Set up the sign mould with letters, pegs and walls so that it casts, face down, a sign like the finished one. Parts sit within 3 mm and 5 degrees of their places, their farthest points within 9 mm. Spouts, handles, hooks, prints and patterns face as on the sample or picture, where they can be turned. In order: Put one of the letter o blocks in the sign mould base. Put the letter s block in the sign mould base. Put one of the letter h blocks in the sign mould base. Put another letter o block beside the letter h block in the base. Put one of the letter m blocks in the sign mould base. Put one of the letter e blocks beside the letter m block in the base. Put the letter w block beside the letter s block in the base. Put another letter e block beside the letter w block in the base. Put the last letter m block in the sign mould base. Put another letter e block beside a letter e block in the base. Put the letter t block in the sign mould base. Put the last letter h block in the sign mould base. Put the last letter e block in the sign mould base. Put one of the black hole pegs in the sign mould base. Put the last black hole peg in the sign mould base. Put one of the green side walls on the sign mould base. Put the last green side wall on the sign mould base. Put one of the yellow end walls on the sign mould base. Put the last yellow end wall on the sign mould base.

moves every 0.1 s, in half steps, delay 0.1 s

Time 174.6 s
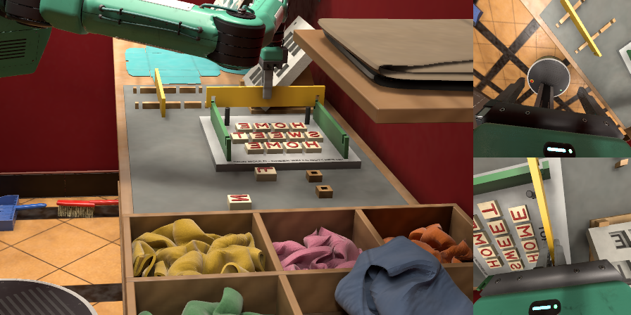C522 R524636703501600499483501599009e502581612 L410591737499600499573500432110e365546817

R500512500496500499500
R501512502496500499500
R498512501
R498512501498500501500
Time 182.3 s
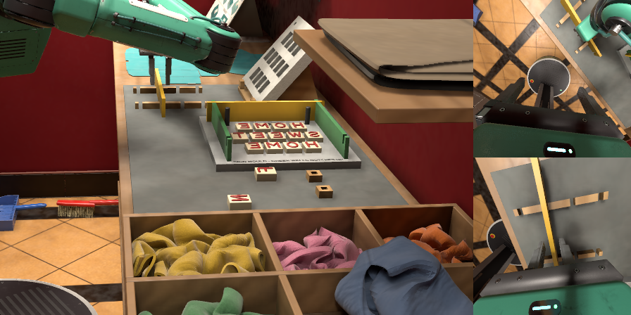C522 R454646752500600500599500517030e491598666 L410591738499600499573500432110e365546817

R499524498
R498508499
hold
R499496498
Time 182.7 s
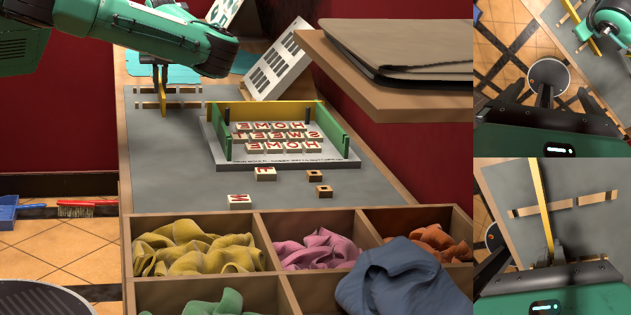C522 R454650752500600500599500517009e490601665 L410591738499600499573500432110e365546817

R499478498
R500456500
R499440498
R499434498
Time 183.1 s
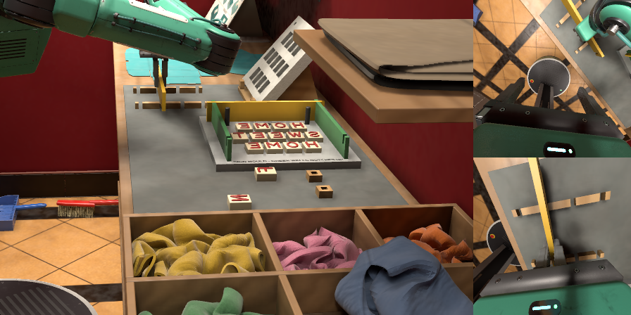C522 R454645752500600500599500517009e491599666 L410591738499600499573500432110e365546817

R499432496
R505434490500496500500
R527448465500484500500
R550464436500472500500
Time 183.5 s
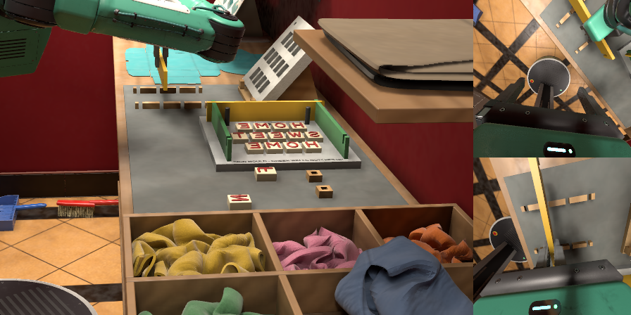C522 R456630749501600500598499522009e494590664 L410591738499600499573500432110e365546817

R566482412500462500500
R574492402500458500500
R577498399500456500500
R579498398498454501500
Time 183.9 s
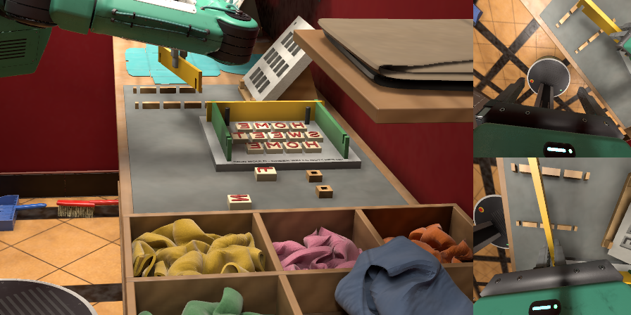C522 R470628732500600501589499546009e500588648 L410591738499600499573500432110e365546817

R577498399498454501500
R577498401500456500500
R577498401499456498500
R577496399499454498500
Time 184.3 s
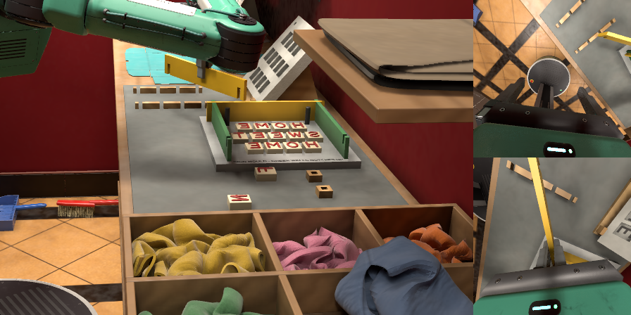C522 R487628710500600501568499573009e503585621 L410591738499600499573500432110e365546817

R577496399500454500500
R577498401500454500500
R577500401498454499500
R576498401498454499500
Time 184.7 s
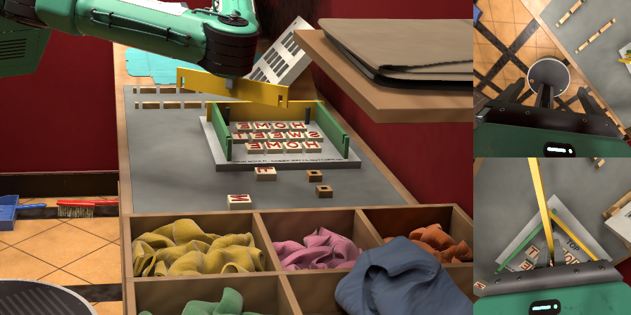C522 R506628686500600501536499593009e497580592 L410591737499600499573500432110e365546817

R576496401500456500500
R576496403500456500500
R573496406499456498500
R566498412499460498500
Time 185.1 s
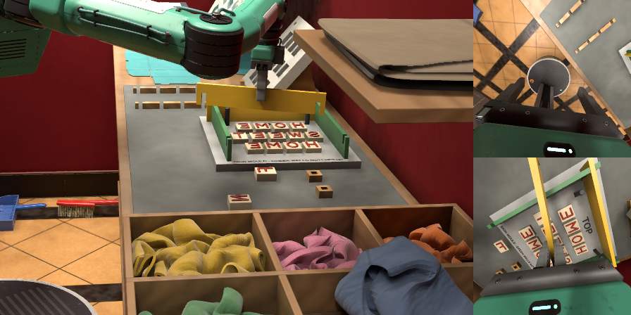C522 R521628667500600501507499600009e492577580 L410591737499600499573500432110e365546817

R552502429499468498500
R541504447499474498500
R523508471499484498500
R507512488500494500500
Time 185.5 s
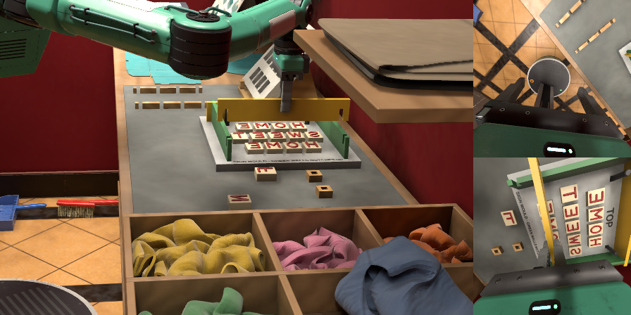C522 R532629653500600501485499599009e487575571 L410591737499600499573500432110e365546817

R501508496
hold
hold
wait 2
R496496501
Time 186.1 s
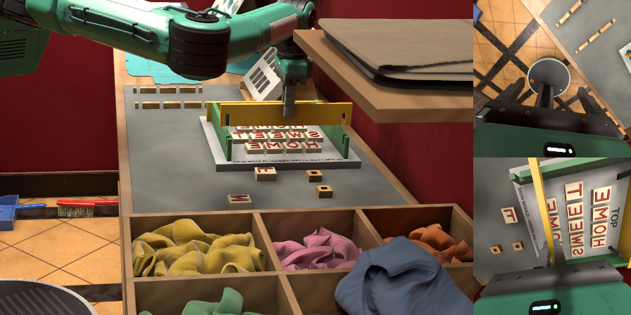C522 R533631652500600501484499599009e486575570 L410591737499600499573500432110e365546817

R495496504
R495496504
hold
R496496501
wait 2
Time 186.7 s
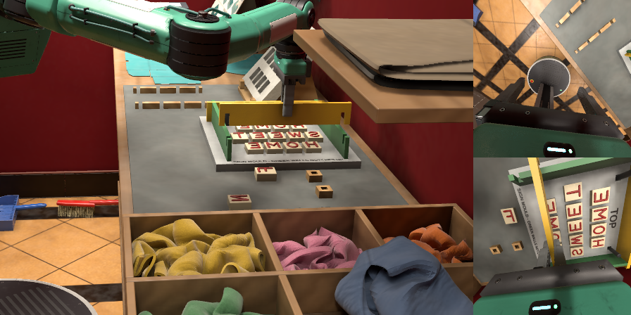C522 R533631653500600501484499599009e486575570 L410591737499600499573500432110e365546817

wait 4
R498506501
R499514498499498498500
R499516498
R499510498
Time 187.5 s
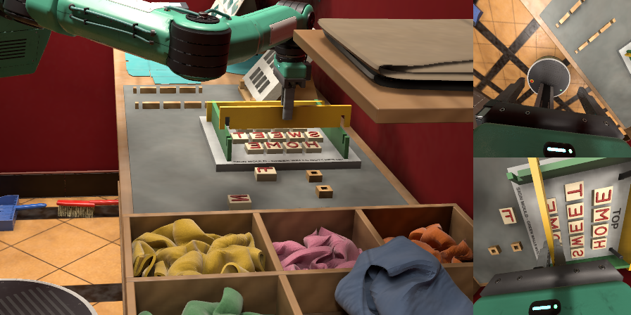C522 R533633652501600501483500599009e486575570 L410591737499600499573500432110e365546817

R498504492
R498502486
R497502482
R496502480
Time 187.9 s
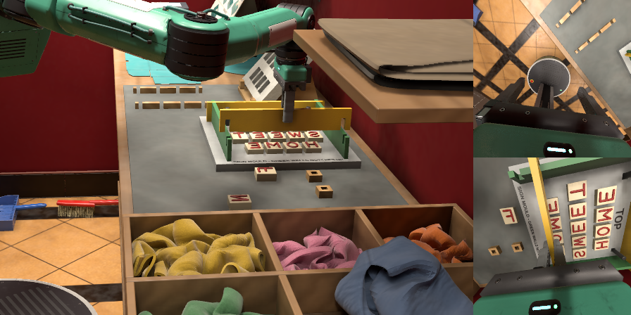C522 R533634651500600501483499599009e485575569 L410591738499600499573500432110e365546817

R497502482
R497502482
R496500480
R496498480
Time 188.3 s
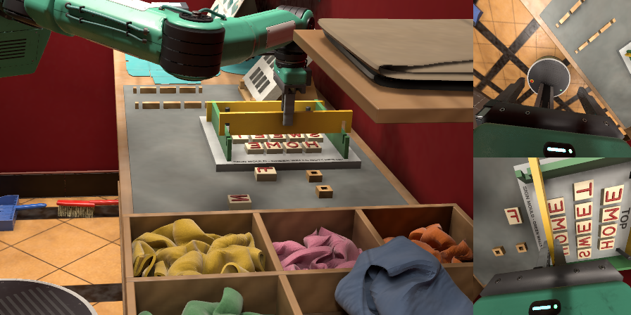C522 R533634647501600501484499599009e484574567 L410591738499600499573500432110e365546817

R495496483
R495498483
R496502485
R497506488
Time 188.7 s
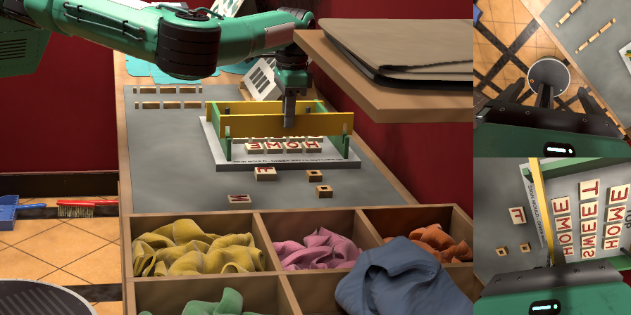C522 R533635644502600502484499599009e482574564 L411591738499600499573500432110e365546817

R496506493497498503500
hold
hold
hold
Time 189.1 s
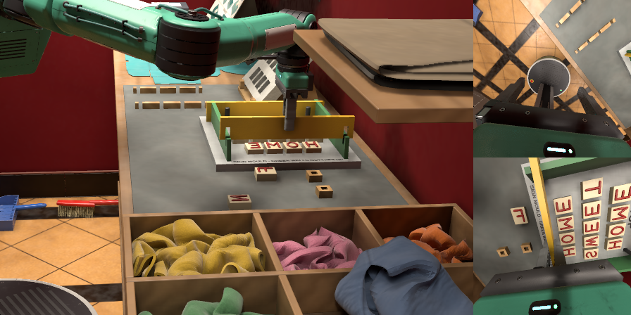C522 R533636643500600501484499599009e482574564 L411591738499600499573500432110e365546817

R495502497
R495506497500498500500
R497510497502498499500
R497512497502498501500
R499512498502498501500
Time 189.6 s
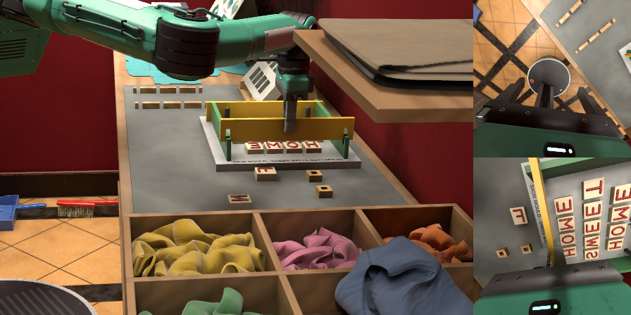C522 R534637643500600503484497599009e481574564 L410591737499600499573500432110e365546817

R499512498502498499500
R500512500504500499500
R500510500
R500510500
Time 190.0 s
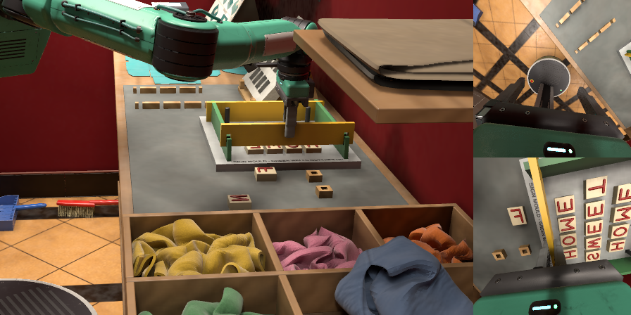C522 R534639643500600505484495599009e481574563 L410591737499600499573500432110e365546817

R498510501
R499508498
R500504494
R500500492
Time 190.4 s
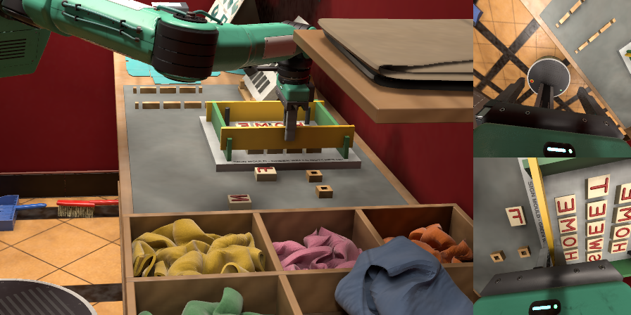C522 R534641643500600505484495599009e481574563 L410591738499600499573500432110e365546817

R501500489500498500500
R501500487500498500500
R501500487
R501500487496500499500
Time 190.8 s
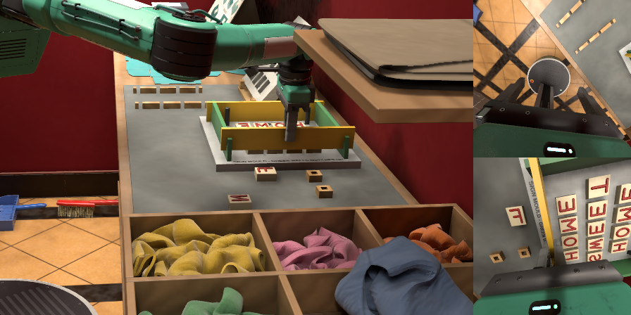C522 R534641642499600506483494598009e480574563 L410591738499600499574500432110e365546817

R501502489
R500504494493500498500
R499506496493500498500
R499508498493500498500
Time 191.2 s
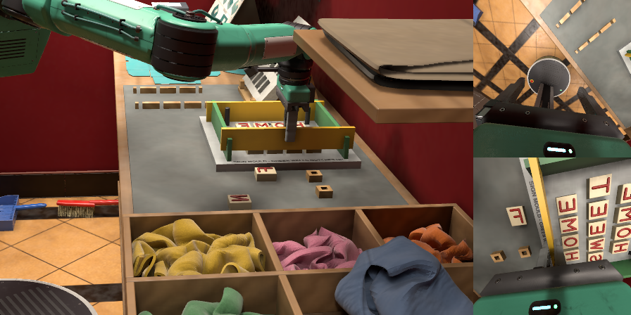C522 R534642642499600504483496599009e481574563 L410591738499600499573500432110e365546817

R498510501493500498500
R498510501
R498510501
R498510499e503498503
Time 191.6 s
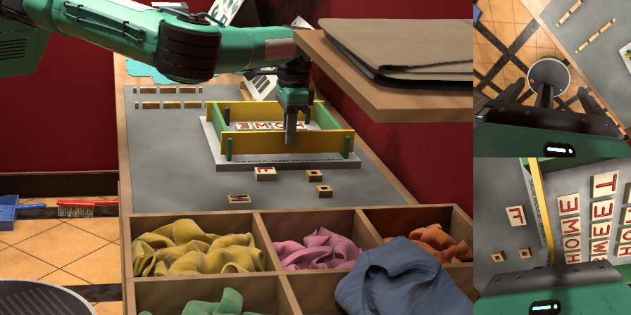C522 R534644642501600500483500599009e482575565 L411591737499600499573500432110e365546817

R498512501e506498507
R498510501
R498510501
R498510499
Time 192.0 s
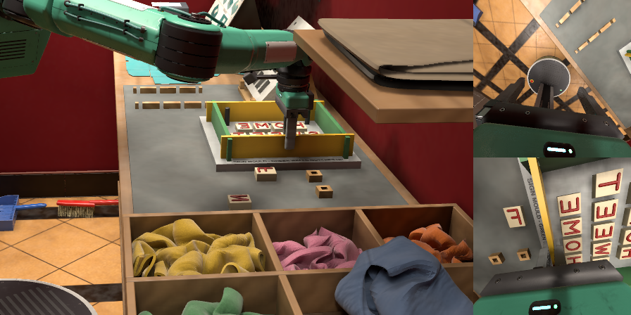C522 R534646642500600500483500599009e482575565 L410591737499600499573500432110e365546817

R498512499
R498512501
hold
hold
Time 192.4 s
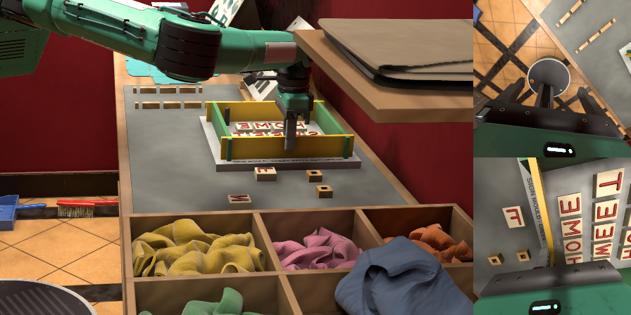C522 R534646642500600500483500599009e482575565 L410591737499600499573500432110e365546817

R500500500
hold
hold
hold
R498496501
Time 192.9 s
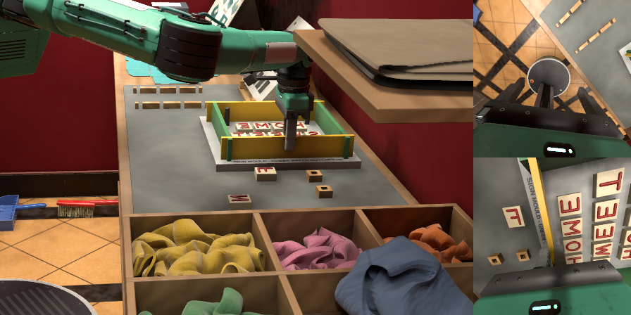C522 R534646642500600500483500599009e482575565 L410591737499600499573500432110e365546817

hold
hold
hold
R498496501500500500521
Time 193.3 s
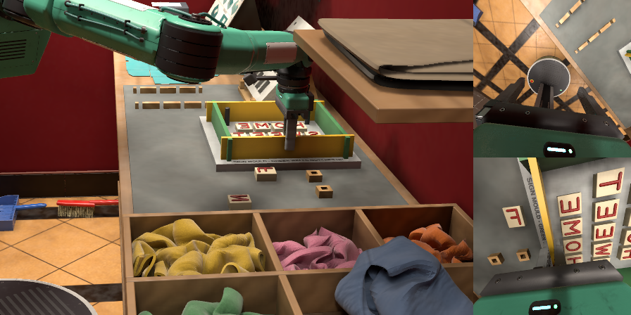C522 R534646642500600500483500599009e482575565 L410591737499600499573500432110e365546817

R498498501
hold
hold
hold
R496484499
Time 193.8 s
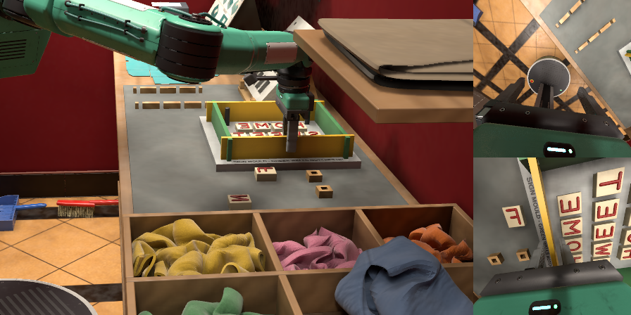C522 R534646642500600500483500599030e482575565 L410591737499600499573500432110e365546817

R496464499
R496440501
R499420502
R485410500
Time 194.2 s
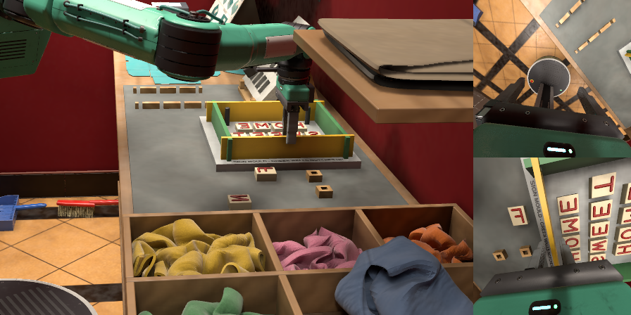C522 R534638642501600500483500599030e482573564 L410591737499600499573500432110e365546817

R463408496500500500540
R430428487500500500540
R395456482500500500538
R373476478
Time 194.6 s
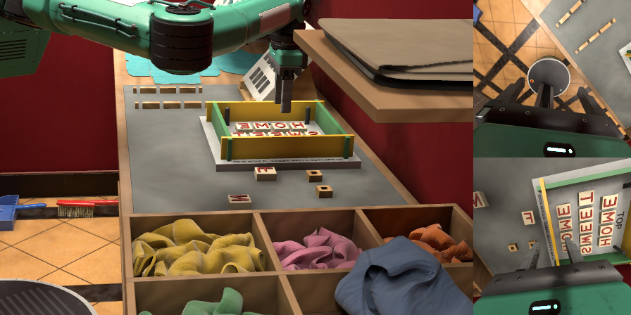C522 R527622641501600501483499599063e478570560 L411591738499600499573500432110e365546817

R365484479
R367488478
R371488479
R391490484
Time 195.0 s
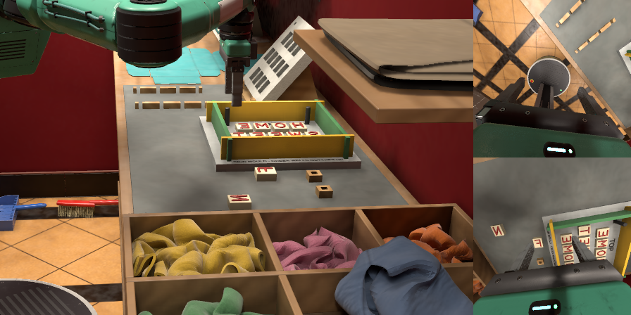C522 R500618636501600501483500599080e466564548 L410591737499600499573500432110e365546817

R418492488e469494480
R452496493
R480498497
hold
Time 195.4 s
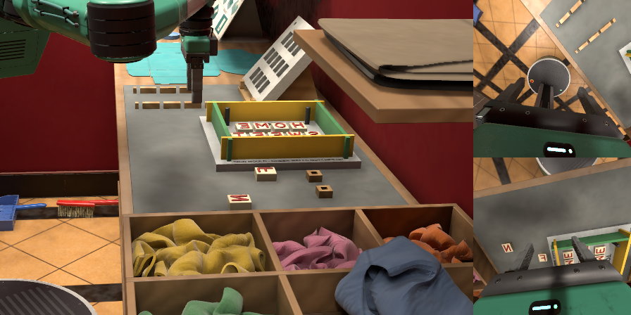C522 R482617633501600501483500599080e458562543 L410591737499600499573500432110e365546817

hold
R496498501
hold
hold
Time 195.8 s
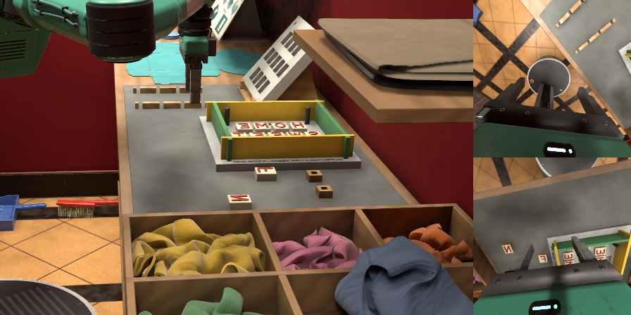C522 R482617633500600501483499599080e457562543 L410591737499600499573500432110e365546817

hold
hold
hold
hold
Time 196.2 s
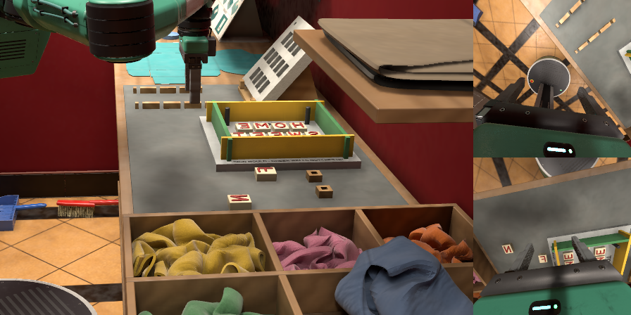C522 R482617633500600501483499599080e457562543 L410591737499600499573500432110e365546817

hold
hold
hold
hold
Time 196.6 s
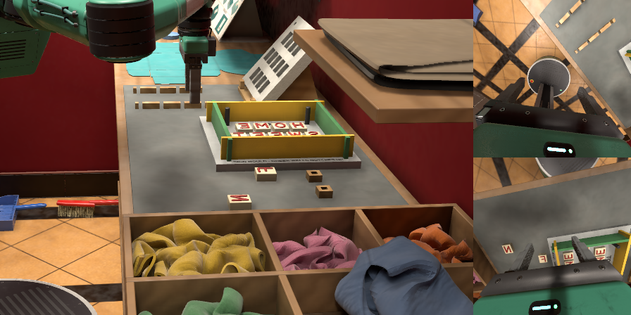C522 R482617633500600501483499599080e457562543 L410591737499600499573500432110e365546817

done
